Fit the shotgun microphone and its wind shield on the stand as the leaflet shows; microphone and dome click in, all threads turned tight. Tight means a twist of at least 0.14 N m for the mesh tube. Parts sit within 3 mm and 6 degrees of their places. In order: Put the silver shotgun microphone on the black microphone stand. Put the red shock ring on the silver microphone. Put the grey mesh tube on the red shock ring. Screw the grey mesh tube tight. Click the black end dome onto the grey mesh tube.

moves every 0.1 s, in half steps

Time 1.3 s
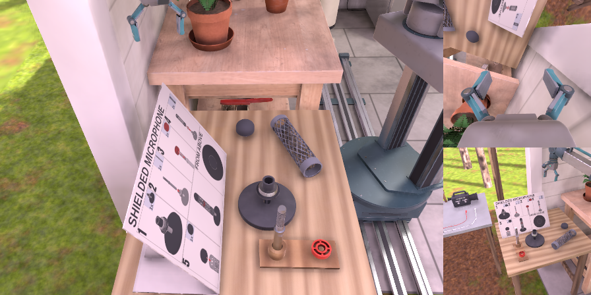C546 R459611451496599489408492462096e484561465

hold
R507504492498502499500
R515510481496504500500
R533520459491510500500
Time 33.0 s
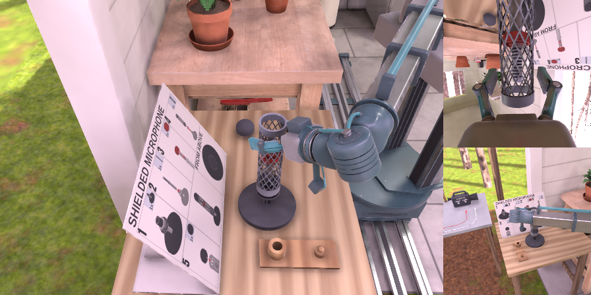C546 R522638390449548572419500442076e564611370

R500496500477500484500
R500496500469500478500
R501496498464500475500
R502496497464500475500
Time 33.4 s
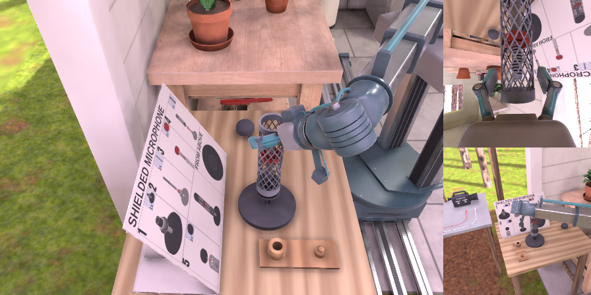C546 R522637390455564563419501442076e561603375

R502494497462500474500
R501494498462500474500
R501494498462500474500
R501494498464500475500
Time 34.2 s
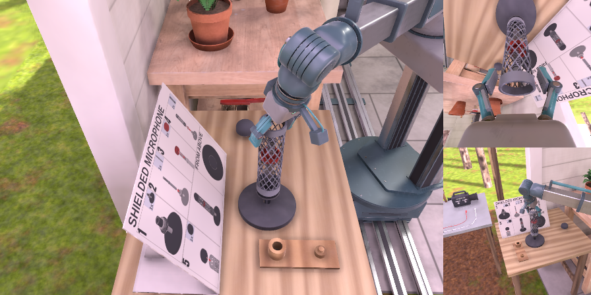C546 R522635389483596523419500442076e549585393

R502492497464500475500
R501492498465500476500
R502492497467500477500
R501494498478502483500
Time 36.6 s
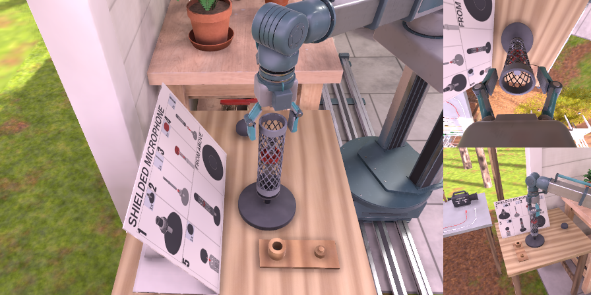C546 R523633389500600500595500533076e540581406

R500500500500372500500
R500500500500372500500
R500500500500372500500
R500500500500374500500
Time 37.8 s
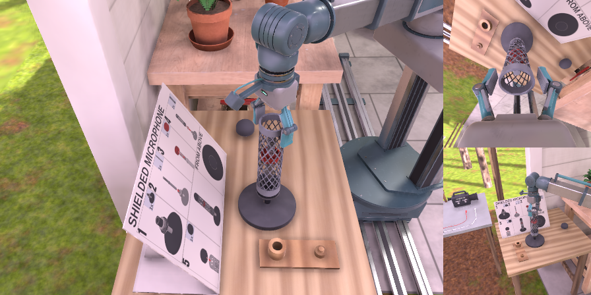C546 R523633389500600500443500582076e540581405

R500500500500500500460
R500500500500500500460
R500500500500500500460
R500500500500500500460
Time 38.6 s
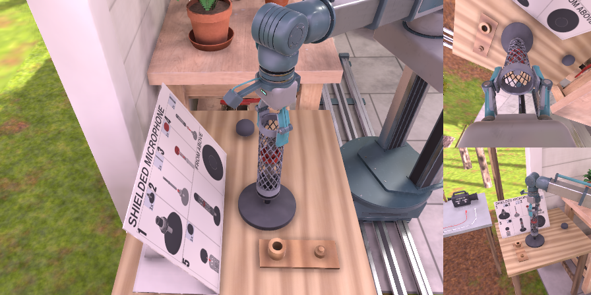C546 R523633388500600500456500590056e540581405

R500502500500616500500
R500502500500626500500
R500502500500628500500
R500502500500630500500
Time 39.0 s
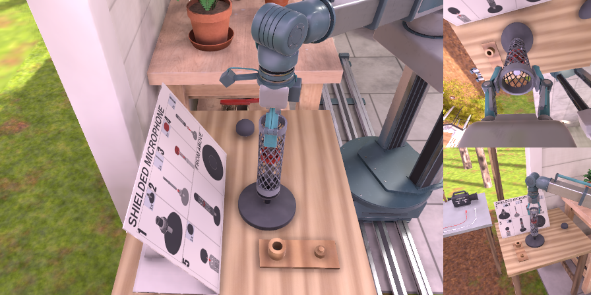C546 R523633388500600500530500595056e540581405

R500502500500630500500
R500502500502630501500
R500502500502630501500
R500502500502630501500
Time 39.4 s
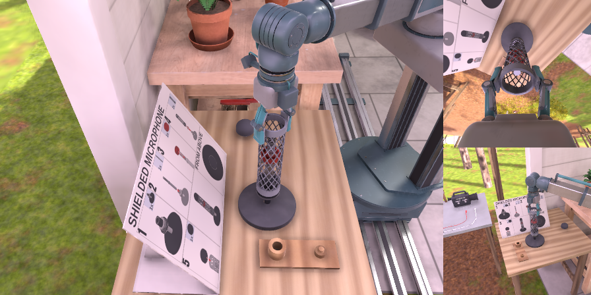C546 R523633389500600500589500545056e540581406

R500502500500628500500
R500502500500628500500
R500502500500630500500
R500502500500630500500
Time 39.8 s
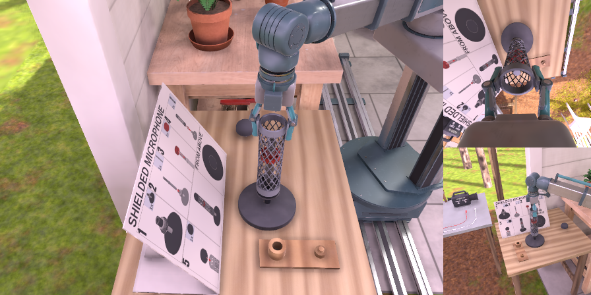C546 R523633389500600500595500468056e540581406

R500502500500630500500
R500502500500630500500
R500502500500630500500
R500502500500628500500
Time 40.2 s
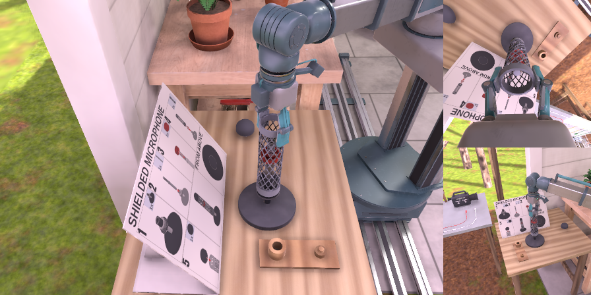C546 R523633388500600500544500410056e540581406

R500502500500628500500
R500502500500630500500
R500502500500630500500
R500502500500630500500
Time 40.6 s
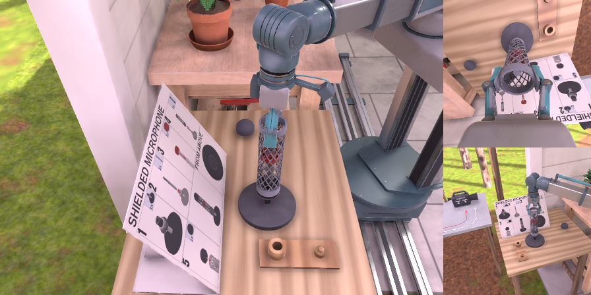C546 R523633388500600500467500406056e540581405

R500502500500630500500
R500502500500630500500
R500502500500630500500
R500502500500628500500
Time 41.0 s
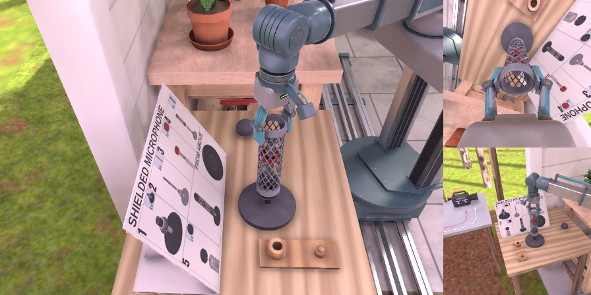C546 R523633388500600500409500458056e540582405

R499502502500628500500
R499502502500630500500
R500502500500630500500
R500502500500622500500
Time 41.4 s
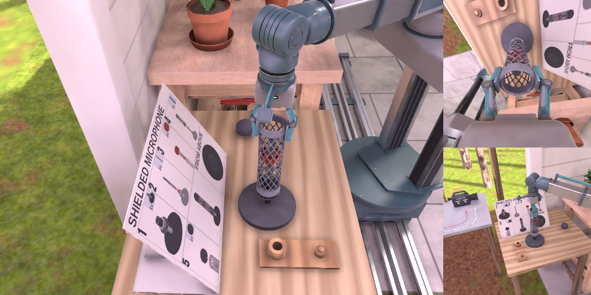C546 R523634388500600500406500535056e540582405

R500502500500586500500
hold
hold
hold
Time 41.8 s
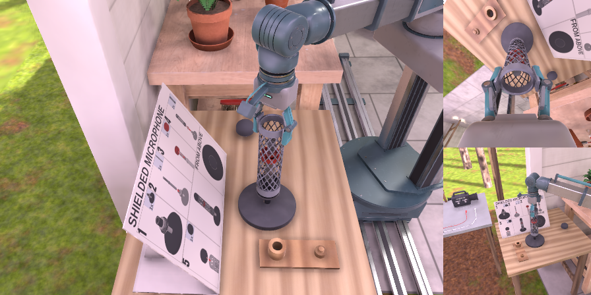C546 R523634388500600500420500559056e540582405

hold
R500502500500500500520
hold
hold
R500500500
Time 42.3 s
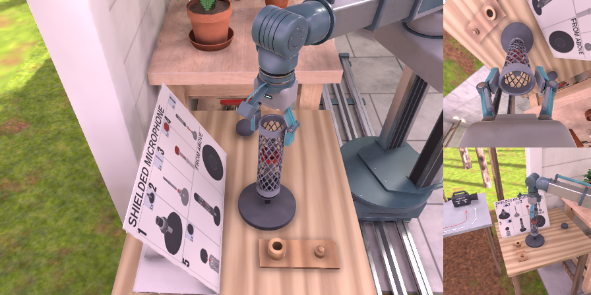C546 R523634388500600500420500560068e540582405

hold
hold
R500500500500492500500
R500500500500454500500
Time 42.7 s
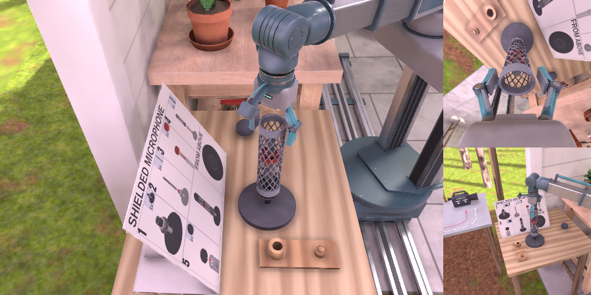C546 R523634388500600500419500559076e540582405

R500500500500410500500
R500500500500378500500
R500500500500366500500
R500500500500364500500
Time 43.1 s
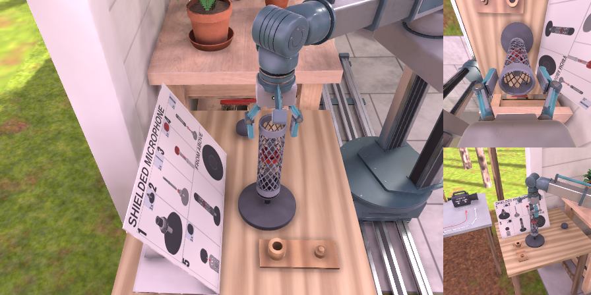C546 R523634388500600500401500489076e540582405

R500500500500364500500
R500500500500364500500
R500500500500364500500
R500500500500362500500
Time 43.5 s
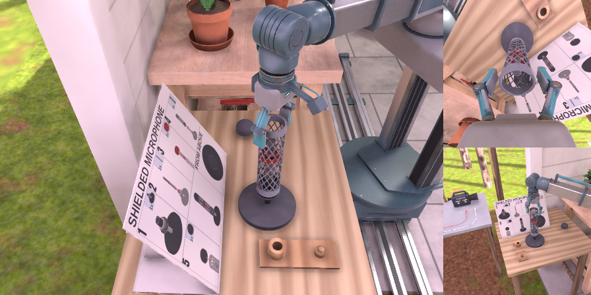C546 R523634388500600500434500425076e540582405

R500500500500362500500
R500500500500364500500
R500500500500364500500
R500500500500364500500
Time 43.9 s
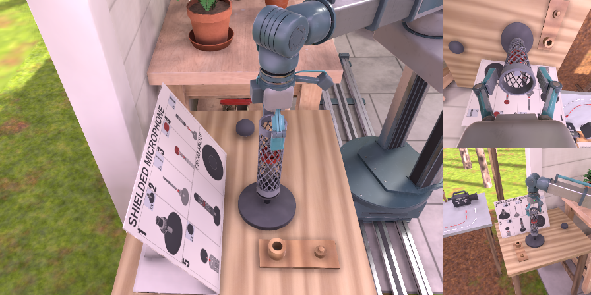C546 R523634389500600500522500402076e540582406

R500500500500364500500
R500500500500364500500
R500500500500364500500
R500500500502364501500
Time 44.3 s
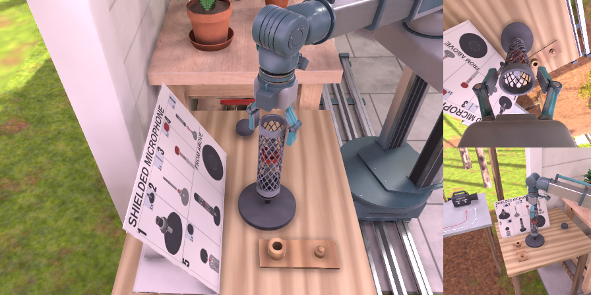C546 R523634389500600500581500442076e540582406

R500500500502364501500
R500500500500362500500
R500500500500362500500
R500500500500364500500
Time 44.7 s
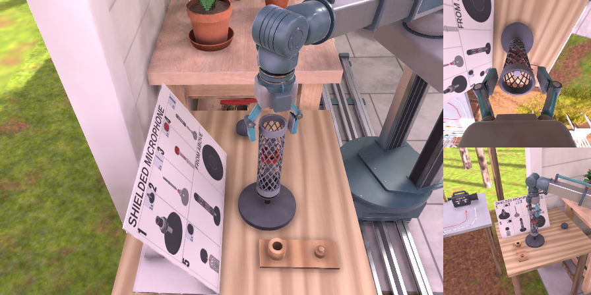C546 R523634389500600500595500532076e540582406

R500498500500364500500
R500498500500364500500
R500500500500364500500
R500500500500364500500
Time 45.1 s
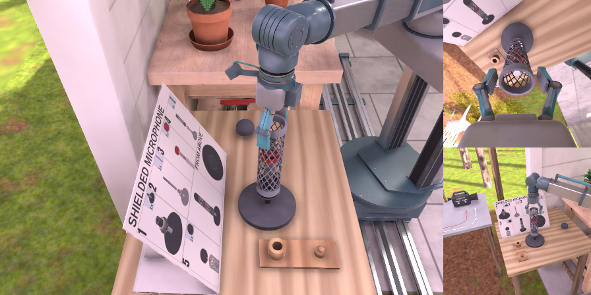C546 R523634389500600500540500592076e540582406

R500500500500364500500
R500500500500364500500
R500500500500370500500
R500500500500410500500
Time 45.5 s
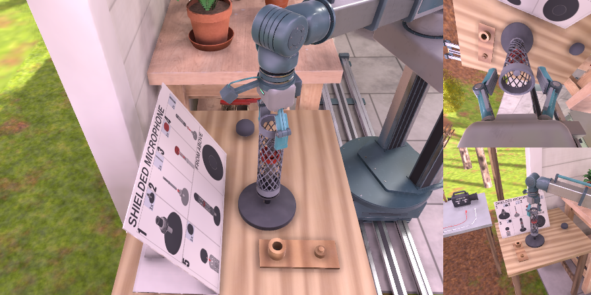C546 R523634389500600500462500592076e540582406

R500500500500454500500
hold
R500500500500498500460
R500500500500500500460
R500500500500500500460
hold
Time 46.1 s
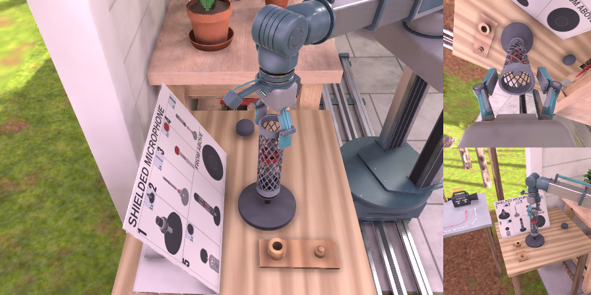C546 R523634389500600500451500587076e540582406

hold
hold
R500500500500500500460
R500500500500500500460
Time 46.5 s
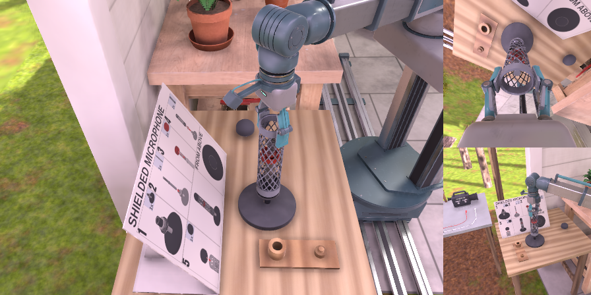C546 R523634388500600500451500587056e540582405

R500500500500500500490
R500500500500500500490
R500500500500508500490
R500500500500546500500
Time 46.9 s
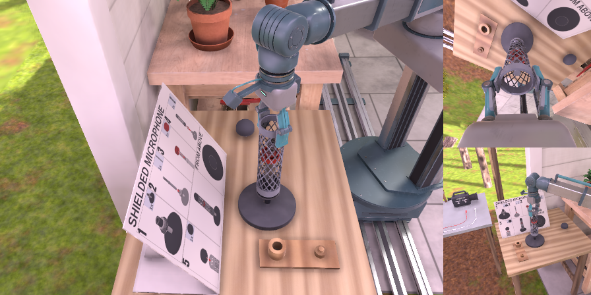C546 R523634388500600500454500589055e540582405

R500502500500592500500
R500502500500622500500
R500502500500634500500
R500502500500636500500
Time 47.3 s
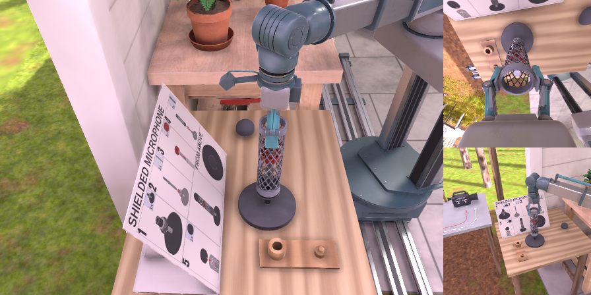C546 R523634388500600500524500597055e540582406

R500502500500636500500
R500502500500636500500
R500502500500636500500
R500502500500636500500
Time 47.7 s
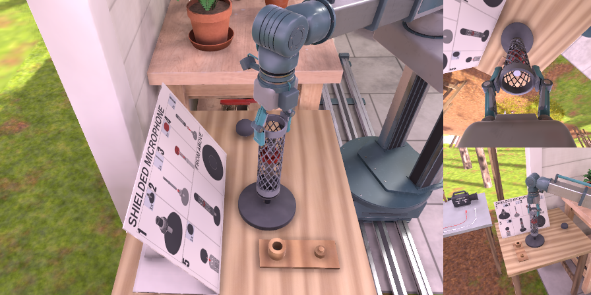C546 R523634388500600500588500548055e540582406

R500502500500638500500
R500502500500638500500
R500502500500636500500
R500502500500636500500
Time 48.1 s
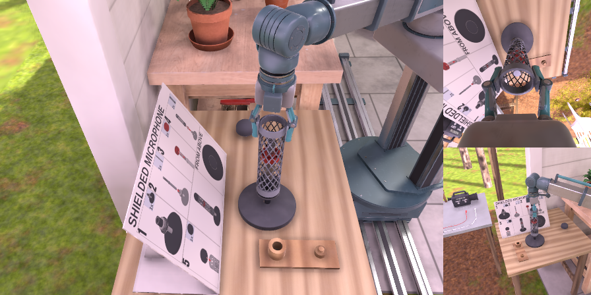C546 R523634388500600500594500466055e540582406

R500502500500636500500
R500502500500638500500
R500502500500636500500
R500502500500636500500
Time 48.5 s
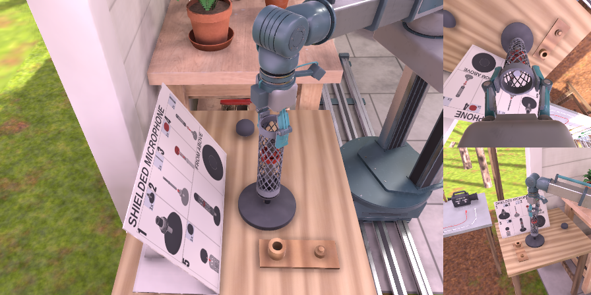C546 R523634388500600500538500408055e540582405

R500502500500636500500
R500502500500638500500
R500502500500638500500
R500502500500636500500
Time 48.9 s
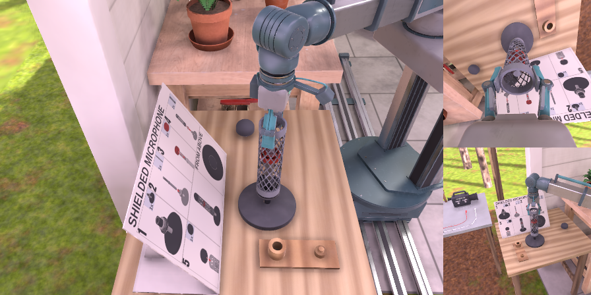C546 R523634388500600500457500410055e540582405

R500502500500636500500
R500502500500636500500
R500502500500636500500
R500502500500636500500
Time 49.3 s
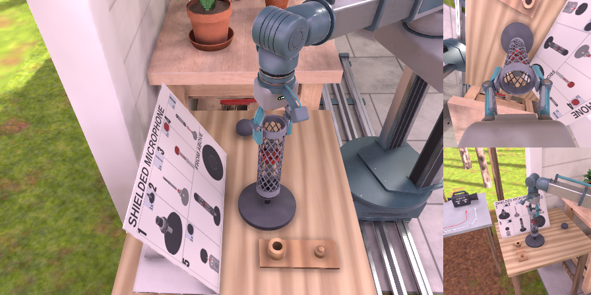C546 R523634388500600500404500471055e540582405

R500502500500638500500
R500502500500638500500
R500502500500630500500
R500502500500590500500
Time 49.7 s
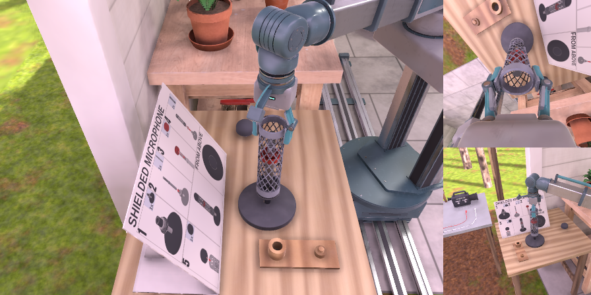C546 R523634388500600500413500550055e540582405

hold
R500502500500514500500
hold
hold
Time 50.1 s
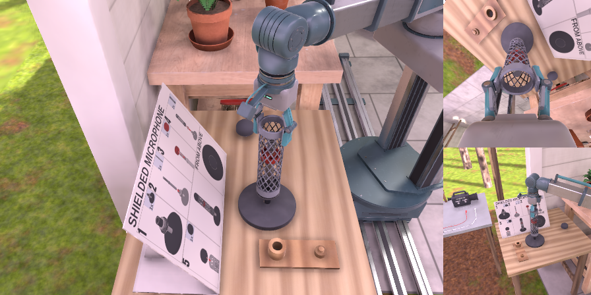C546 R523634388500600500420500560055e540582405

R500502500500500500521
hold
hold
hold
hold
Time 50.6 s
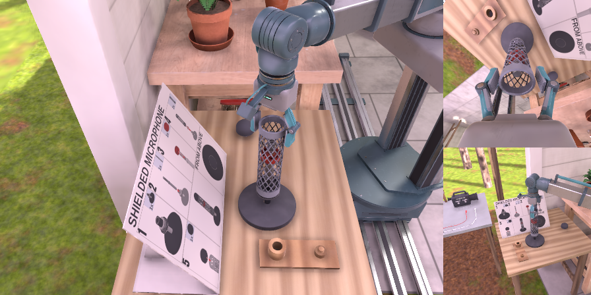C546 R523635388500600500420500560076e540583405

hold
R500500500500492500500
R500500500500452500500
R500500500500408500500
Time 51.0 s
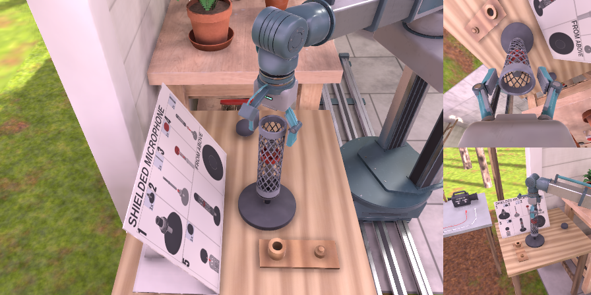C546 R523635388500600500415500553077e540582405

R500500500500378500500
R500500500500368500500
R500500500500364500500
R500500500500364500500
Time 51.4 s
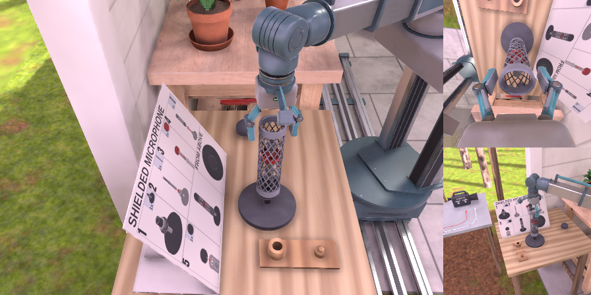C546 R523635388500600500402500478077e540582405

R500500500500364500500
R500500500500364500500
R500500500500364500500
R500500500500362500500
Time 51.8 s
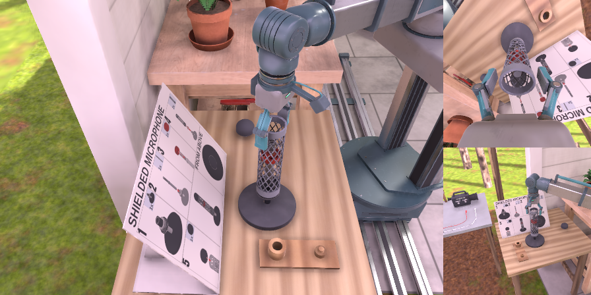C546 R523635388500600500442500419077e540583405

R500500500500362500500
R500500500500364500500
R500500500500364500500
R500500500500364500500
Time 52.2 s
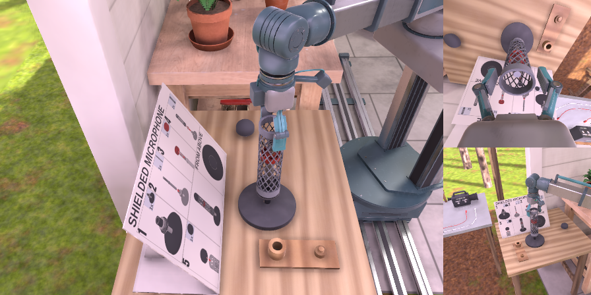C546 R523635388500600500532500405077e540583406

R500500500500364500500
R500500500500364500500
R500500500500364500500
R500500500500364500500
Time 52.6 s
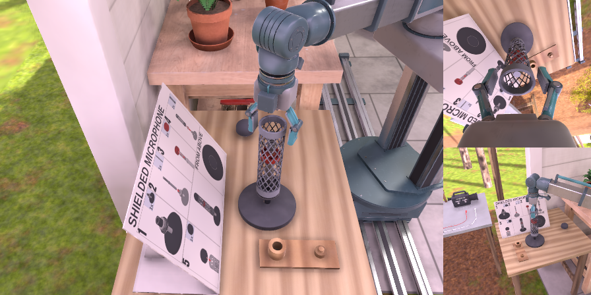C546 R523635389500600500592500460077e540582406

R500500500502364501500
R500500500502364501500
R500500500500362500500
R500500500500362500500
